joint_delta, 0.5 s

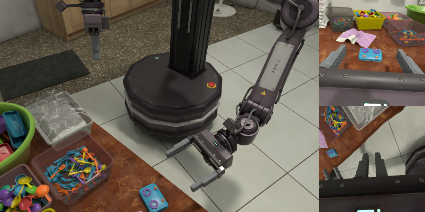R joints 78 14 -75 95 -84 -22 22, 485 73 219, 26 27 -93, -55 -75 -37, 13. L joints 16 70 -68 70 41 23 -99, 548 470 79, 94 -30 -17, -30 -95 0, 105. Torso joints 399. Camera 873 673 647, -55 -48 -68, -67 74 2

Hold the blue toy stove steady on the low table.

R541500491505495537520500 L495499507501497501497500 T479
